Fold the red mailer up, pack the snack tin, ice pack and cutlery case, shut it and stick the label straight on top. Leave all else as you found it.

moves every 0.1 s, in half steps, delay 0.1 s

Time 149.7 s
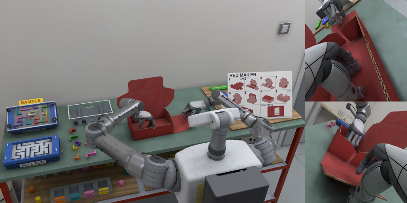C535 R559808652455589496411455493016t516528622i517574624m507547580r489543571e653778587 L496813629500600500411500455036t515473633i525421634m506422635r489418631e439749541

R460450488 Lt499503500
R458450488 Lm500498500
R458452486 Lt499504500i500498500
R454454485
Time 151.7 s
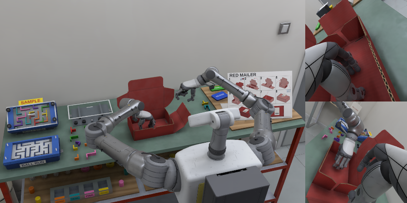C535 R551770646475597498404475493031t514518623i516583625m507547580r489543571e651751596 L497813629500600500411500455038t514475633i524423635m506420635r489418631e439750540

hold
hold
Rt499497503i500504504m500500505r500500502
Rt497489509i503514510m499506525r500499517
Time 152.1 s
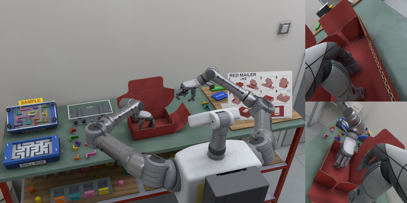C535 R552770646476597498403476493031t514518623i516584625m507547581r489543571e650750596 L497813629500600500411500455038t514475633i524423635m506420635r489418631e439750540

Rt496479511i503519510m499531547r498515545
Rt495476506i507522505m499556546r497547556
Ri506514501m500552527r498563541
Ri505506500m502530508r501552515
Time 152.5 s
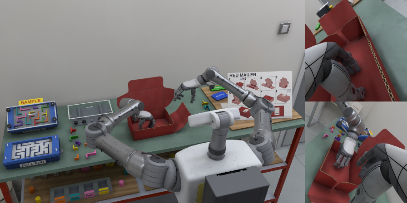C535 R552770646476597498403476493086t510495634i521609635m505587633r487571627e650750596 L497813629500600500411500455038t514475633i524423635m506420635r489418631e439750540

Ri502502500m501517501r502527500
Rt500499500r502512498
R502500499t500502501i501500500m500499500r501502499
R531506507t501507501i500497500m500491500r500496500
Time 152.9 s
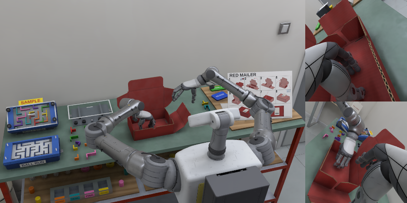C535 R552770646476597498403476492104t509490633i524611635m506612636r489611632e650750596 L497813629500600500411500455038t514475633i524423635m506420635r489418631e439750540

R573512521t502511501i500494500m500489500r500491500
R600518529t502511500i500492500m500490500r500490500
R604520530t502509500i500494499m500490500r500489500
R588536526t501509500i500493499m500489500r500489500
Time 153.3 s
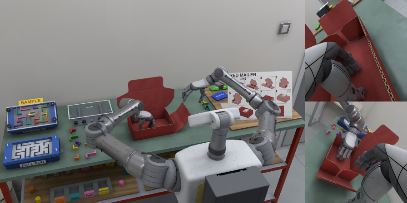C535 R568773651475597498403475493081t511502634i525602636m506598636r489601631e658752593 L497813629500600500411500455038t514475633i524423635m506420635r489418631e439750540

R567560519500500500500t502509500i500492500m500495500r500490500e523522486
R542584512499498502500t501503500i500490500m500496500r500495500e512534487
R520600504499500504500t500503500i500496500r500497500
R491590495499500504500t500502500i500496500
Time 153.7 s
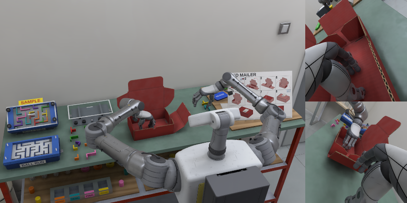C535 R581788655474596498404474492064t512510634i525592636m506590636r489591631e664757589 L497813629500600500411500455038t514475633i524423635m506420635r489418631e439750540

R468562489501500504500t500500499i500501500
R458532486501500504500t500499500
R457508483i500501500m500501500r500501500
R458490486501500502500t500497501i500502500m500504500r500504500
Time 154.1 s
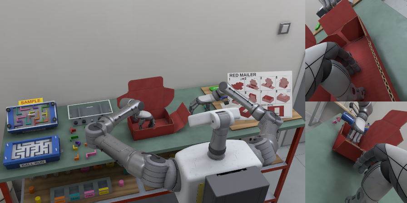C535 R575800653470595497405470492064t512511634i525592636m506589636r489590631e662766587 L497813629500600500411500455038t514475633i524423635m506420635r489418631e439749540

R456482485t500498500
R454470485499500502500m500504500r500503500
R453458484
R449456483e477480516
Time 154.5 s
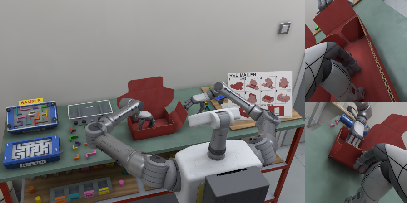C535 R565795650469595497405469492068t512509634i525594636m506593636r489594631e659766589 L497813629500600500411500455038t514475633i524423635m506420635r489418631e439749541

R443460481e474476517
R439466480e468486516
R435472479m501501499
R435482479
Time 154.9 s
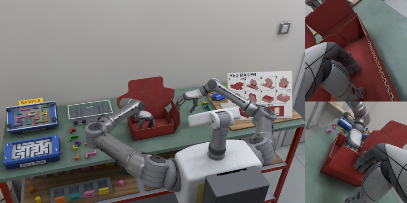C535 R553787646469595497405469492069t512508634i525594636m506594636r489594631e654762592 L497813629500600500411500455038t514475633i524423635m506420635r489418631e439749541

R437490480501500502500
R443500481501500504500
R449510483500500506500m499499501
R456522485500500506500
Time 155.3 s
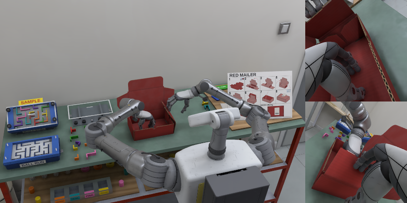C535 R540786642468595497406467492069t512509634i524593636m507594635r489594631e647762595 L497813629500600500411500455038t514475633i524423635m506420635r489418631e439749541

R462530487498500506500t500501500
R468532489t500502500i501500500r500499500
R477528493501500504500t500507500i500498500m500498500r500496500
R483520495t501513499i500494499m500496499
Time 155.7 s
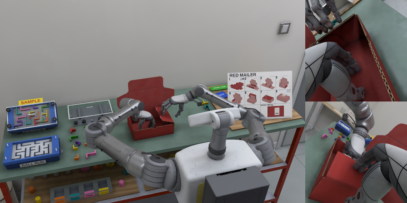C535 R532792640464593496407464492067t512510634i525592636m506593636r489593631e642767594 L497813629500600500411500455038t514475633i524423635m506420635r489418631e439749541

R487516496t501518498i499490499m500494499r500494500e489506501
R490514497t501517498i500489499m500493499e489500503
R494514500501498496500t500514498i500489499m500492499r500495500
R494514500502494494500t500510499m500494500r500494500
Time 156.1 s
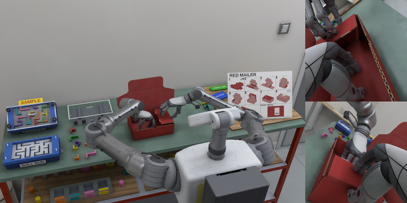C535 R529795640463593497407463492044t514525633i524584635m506586634r489587632e641769594 L497813629500600500411500455038t514475633i524423635m506420635r489418631e439749541

R492516500500494494500t500508499
R489520501500490492500t500508499
R489526503501486490500t499506499i500499500
R491528502501486490500t499500500i500504501m500502501
